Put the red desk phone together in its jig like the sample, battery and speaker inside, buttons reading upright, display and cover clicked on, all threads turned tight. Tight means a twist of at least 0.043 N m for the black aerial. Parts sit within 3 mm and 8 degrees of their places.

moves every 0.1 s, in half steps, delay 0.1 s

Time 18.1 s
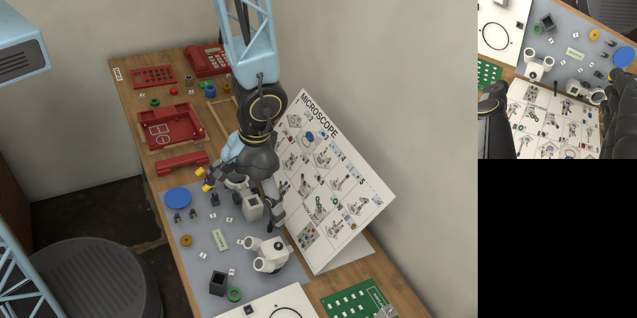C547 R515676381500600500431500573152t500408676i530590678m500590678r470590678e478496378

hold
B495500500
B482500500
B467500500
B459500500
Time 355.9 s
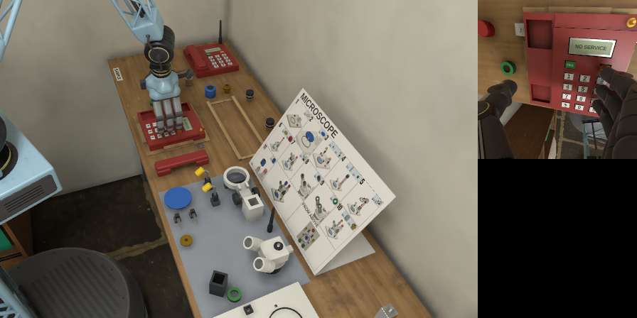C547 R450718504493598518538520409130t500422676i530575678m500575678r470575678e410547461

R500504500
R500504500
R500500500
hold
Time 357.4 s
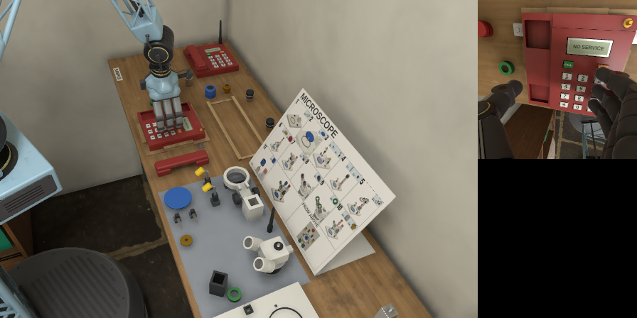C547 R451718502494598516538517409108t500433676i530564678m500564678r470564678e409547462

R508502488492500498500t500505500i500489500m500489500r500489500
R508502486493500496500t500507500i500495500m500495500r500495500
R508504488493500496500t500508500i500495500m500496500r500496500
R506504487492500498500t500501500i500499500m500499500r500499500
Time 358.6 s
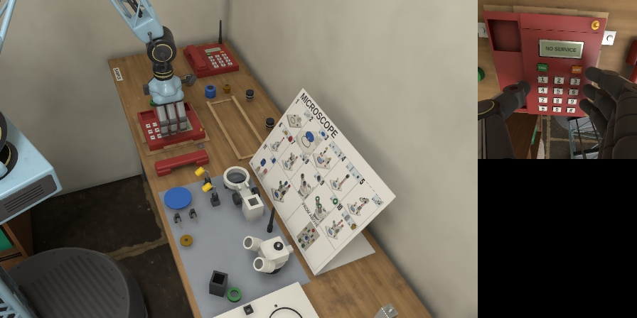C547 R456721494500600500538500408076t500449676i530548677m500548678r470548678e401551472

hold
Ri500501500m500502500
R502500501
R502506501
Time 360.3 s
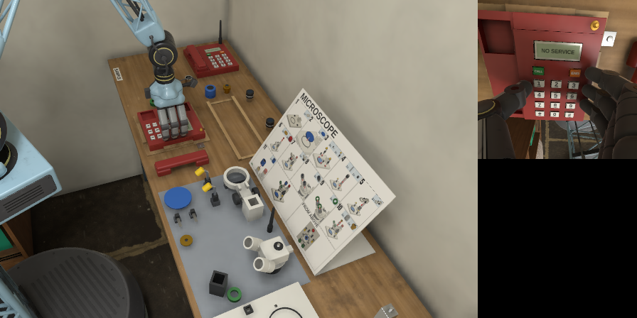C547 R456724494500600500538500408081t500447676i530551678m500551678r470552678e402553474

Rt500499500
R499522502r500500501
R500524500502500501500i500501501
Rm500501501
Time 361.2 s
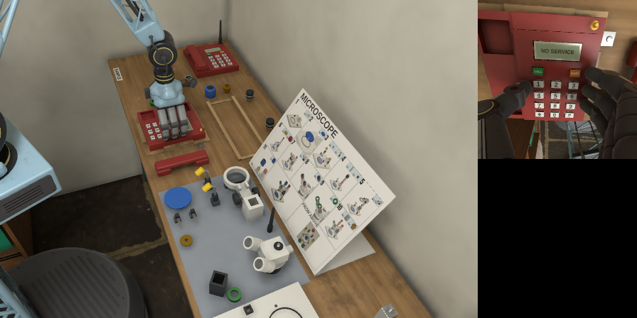C547 R456724494501600499538498408081t500447675i530551678m500551678r470552678e401554475

R500514500t500498501i500502502
R500514500504500501500r500500501
R500512500i500502501m500501501
R500508500i500503501
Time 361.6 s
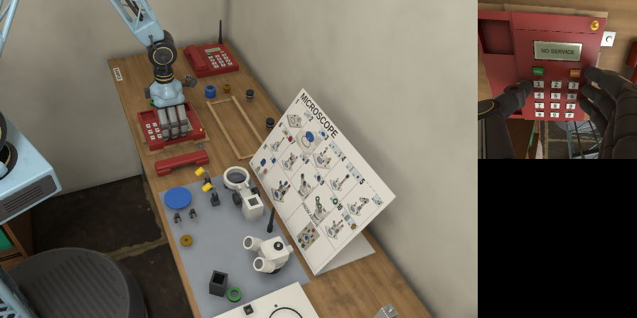C547 R456724494501600499538498408082t500446676i530551678m500551678r470551678e401554475

R500502500m500502501
R500478500
R501456498t500501500m500501500
R501460498i500500499m500499499
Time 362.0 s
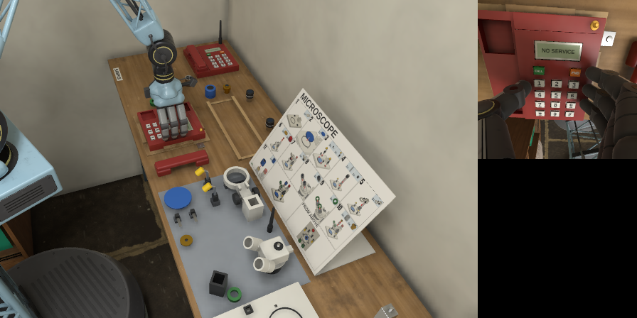C547 R456721494501600499538499408084t500445676i530553679m500553679r470552679e399551472

R500484500i500499499
Ri500498499r500500499
hold
R501496496t500501500m500498500r500499500
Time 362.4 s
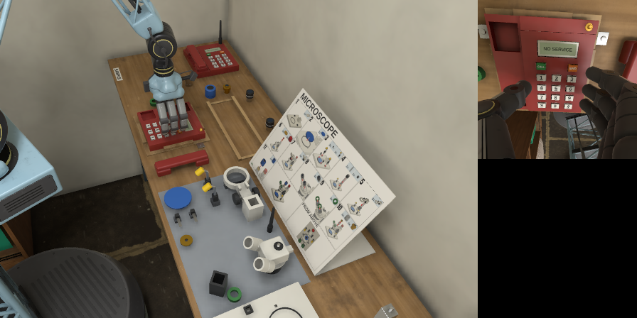C547 R456718494501600500538500408082t500446676i530552678m500551678r470551678e398550471

R506484481t500505500i500496500m500495500r500496500
R514472460t500508500i500493500m500492500r500492500
R522476432t500511500i500490500m500489500r500489500
R532490407t500512500i500488500m500488500r500488500
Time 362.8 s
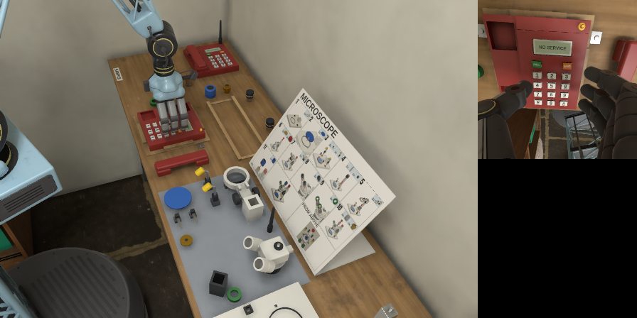C547 R458714488501600500539500408072t500451676i530547678m500546678r470546678e399546465

R537500396t500503500i500498500m500498500r500498500
R535504396t500516497i500492499m500492499r500492499
R529512409t500502500i500498500m500498500r500498500
R525522424t500501500i500499500m500499500r500499500
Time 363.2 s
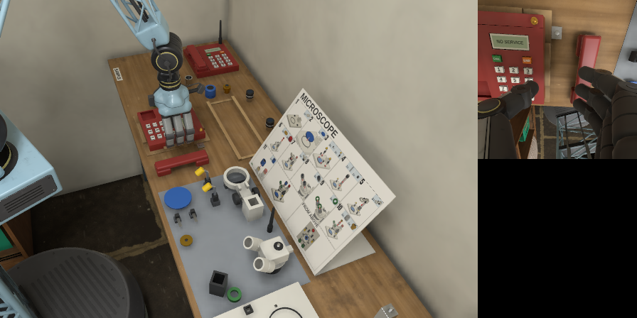C547 R465714467501600501538500408052t500462675i530539678m500537678r470538678e410543455

R517532449t500512497i500492499m500492499r500492499
R510536474t500500501i500498500m500499500r500499500
R502524492t500499500r500499500
hold
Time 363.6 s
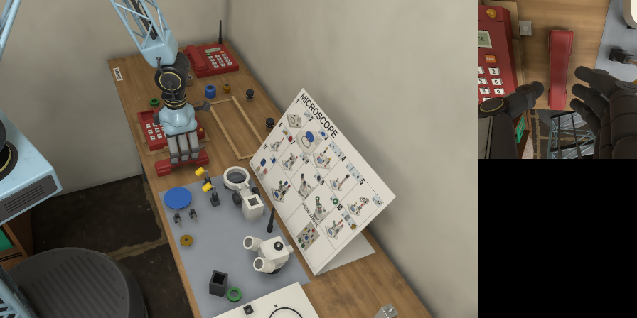C547 R468720458500600500538500408043t500467675i530534678m500533678r470534678e418546453

R500500500
hold
hold
hold
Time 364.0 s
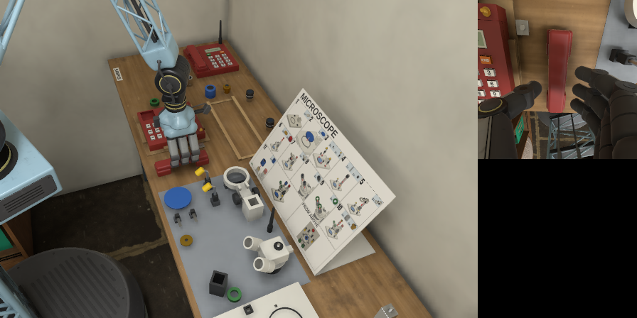C547 R468721458500600500538500408050t500462676i530535678m500535678r470535678e418546453

R504506501
R510514501
R508522500
R504528501
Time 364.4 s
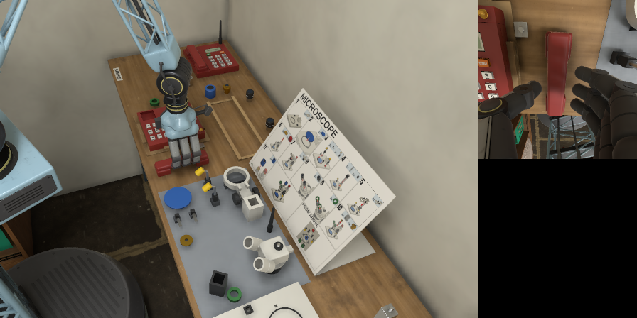C547 R470723458500600500538500408050t500462676i530535678m500535678r470535678e420548454

R500530500
R500528500
R501516498
R498506499
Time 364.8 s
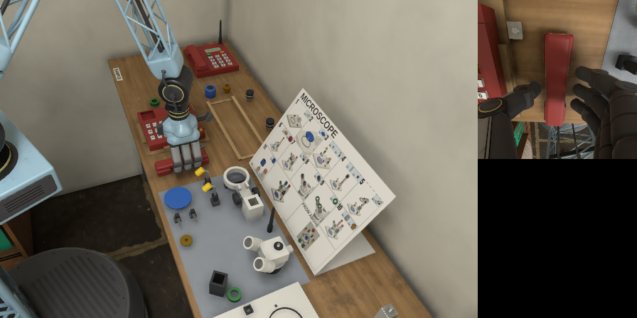C547 R470729458500600500538500408050t500462676i530535678m500535678r470535678e425552455

hold
R500500500
Rt500501500i500498500m500498500r500499500
Rt500504500i500495500m500495500r500495500
hold
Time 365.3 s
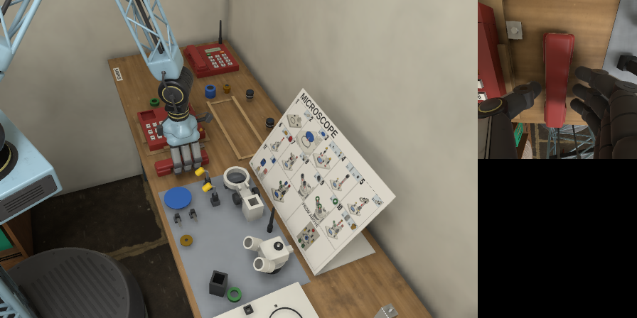C547 R470729458500600500538500408047t500463676i530534678m500533678r470534678e425552455

Rt500504500i500495500m500495500r500495500
Rt500504500i500495500m500495500r500495500
Rt500504500i500495500m500495500r500495500
Rt500504500i500495500m500495500r500496500
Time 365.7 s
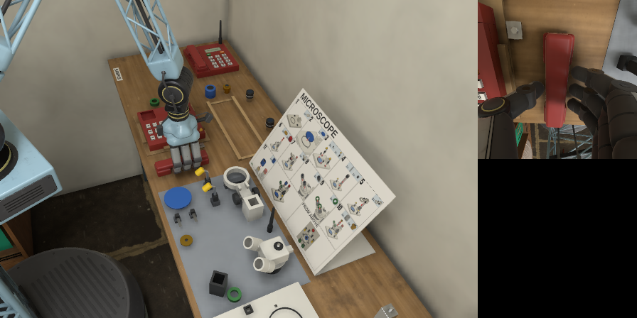C547 R470729458500600500538500408037t500468676i530528678m500527678r470528678e425552455

Rt500504500i500495500m500495500r500496500
Rt500504500i500495500m500495500r500496500
Rt500499500i500495500m500500501r500496500
Rt500501500i500499500m500499500r500501500
Rt500505499i500499499m500498499r500499499
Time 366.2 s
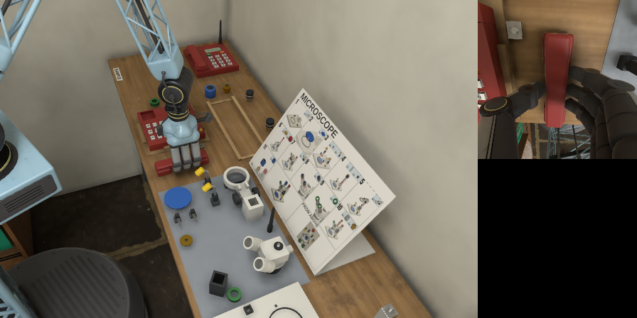C547 R470729458500600500538500408032t500469676i530523678m500524679r470524678e425551455

Rt500510498i500498499m500496498r500498499
Rt500511497i500496499m500495498r500495499
hold
Ri500494498m500494498
Rr500495498
hold
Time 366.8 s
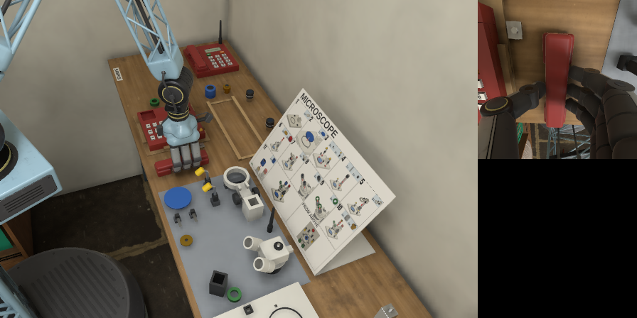C547 R470729458500600500538500408030t500471676i530524678m500524678r470524678e425552455

hold
R499472504500494500500
R495448509500486500500
R489442524500462500500
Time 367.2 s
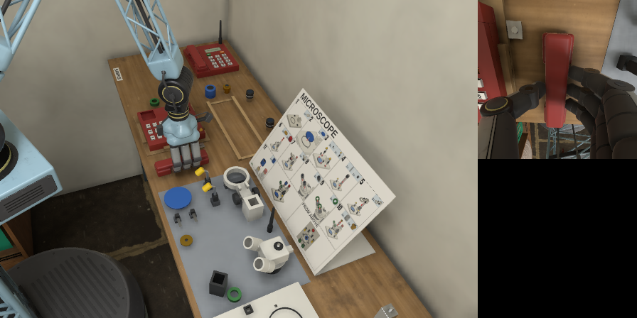C547 R470725459500600500541500409030t500471676i530523678m500524678r470524677e421548454

R486452540500440500500
R485464550500428500500
R481472549500424500500
R483482549500424500500
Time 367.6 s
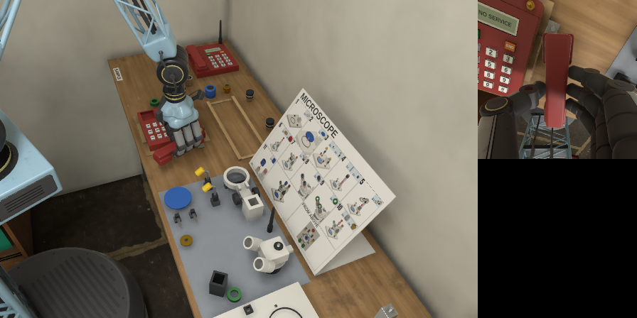C547 R467716467500600500575500434030t500471676i530523678m500524678r470524677e414543451

R483490549500424500500
R483494549500424500500
R481494549500426500500
R483494549502426501500
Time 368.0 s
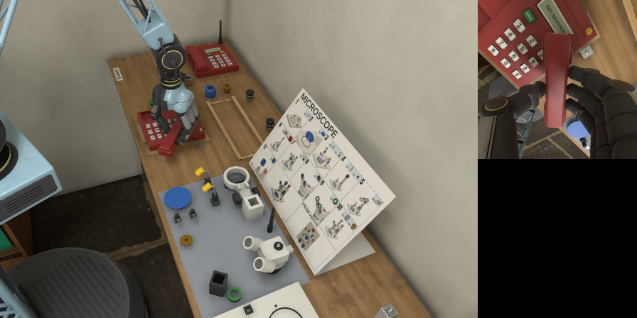C547 R463714477500600500599500485030t500471676i530523678m500524678r470524677e413542451

R483494549502426501500
R484494547502426501500
R483494549500424500500
R483492549500424500500
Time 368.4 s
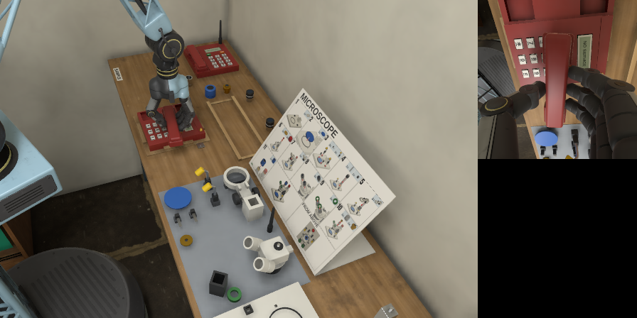C547 R459713488500600500592500539030t500471676i530523678m500524678r470524677e414543450

R481494549500426500500
R483494549502426501500
R483494549502426501500
R483494549500426500500
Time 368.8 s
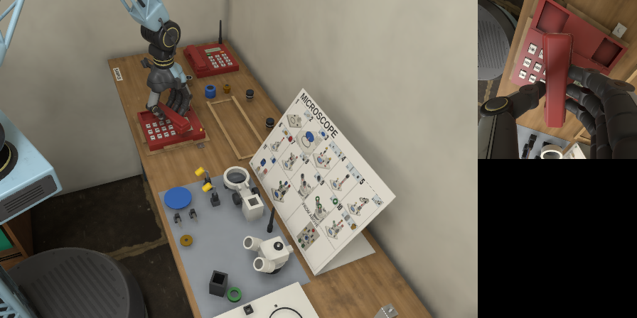C547 R456712498500600500558500581030t500471676i530523678m500524678r470524677e417544450

R481494549500424500500
R481496549500424500500
R484498547502426501500
R484506545502432501500
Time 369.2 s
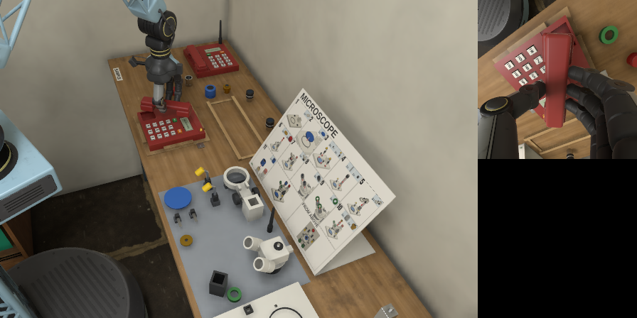C547 R452711509500600500506500600030t500471676i530523678m500524678r470524677e420546451

R486516540500440500500
R489524530500454500500
R493524523500466500500
R497516511502482501500
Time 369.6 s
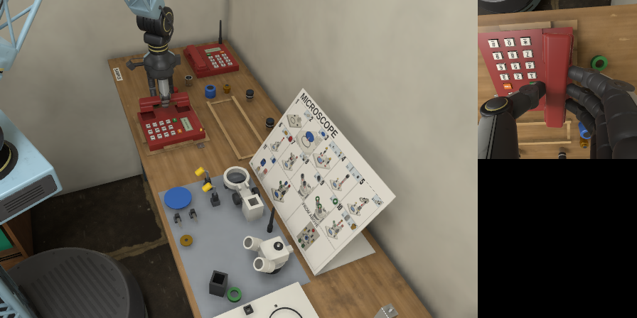C547 R449715516500600500467500594030t500471676i530523678m500524678r470524677e425551454

hold
hold
hold
hold
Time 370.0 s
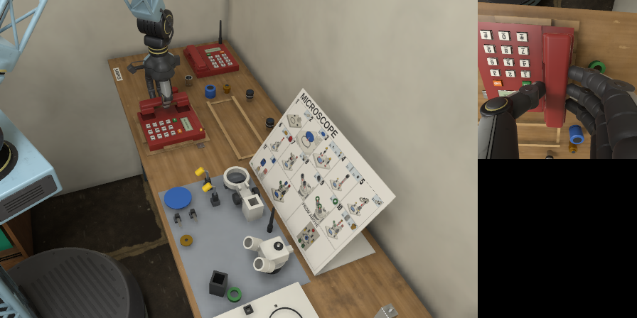C547 R449716517499600500462499592030t500471676i530523678m500524678r470524677e425551454

R500504500t500510497m500495499r500495499
R500508500
R500512500498500499500
R501510498
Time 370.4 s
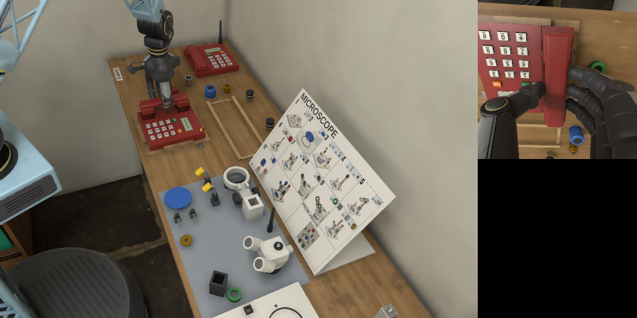C547 R449717517499600500462499593030t500471676i530523678m500524678r470524678e426552456

R501510498500502500500
R502510499
R502510501
R499510502
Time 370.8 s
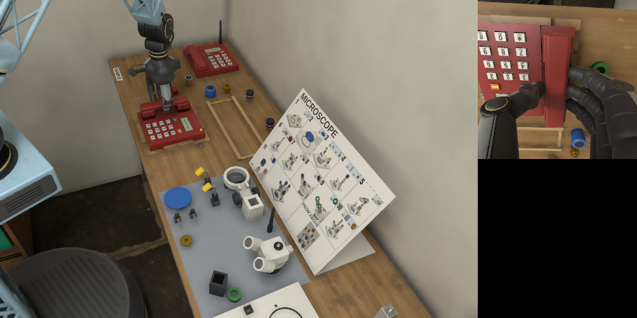C547 R449720517499600500463500593030t500471676i530523678m500524678r470524678e427554457

R498510499
R501510498
R500508500
R500508500
